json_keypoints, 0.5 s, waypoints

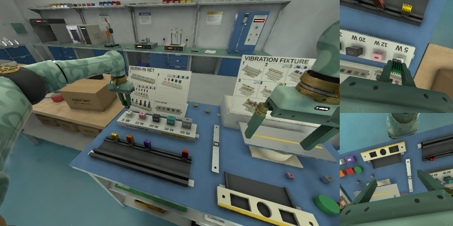R 413 -175 238, 0 0 -100, 0 100 0, 110. L 600 393 109, -1 -1 -100, -1 100 -1, 25. Base. Camera 175 24 457, 74 22 -63, 28 -96 0
{"right": {"points": [413.2, -174.8, 358.1, 413.1, -239.9, 238.1, 413.1, -109.9, 238.0]}, "left": {"points": [600.9, 393.8, 229.4, 599.4, 415.5, 109.3, 599.9, 370.3, 109.6]}, "base": [0.0, 0.0, 0.000]}

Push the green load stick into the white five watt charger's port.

{"right": {"points": [413.1, -175.0, 358.0, 413.0, -240.0, 238.0, 413.0, -110.0, 238.0]}, "left": {"points": [618.7, 409.4, 199.1, 619.0, 420.3, 79.1, 619.2, 399.5, 79.0]}, "base": [-0.1, 0.0, 0.000]}
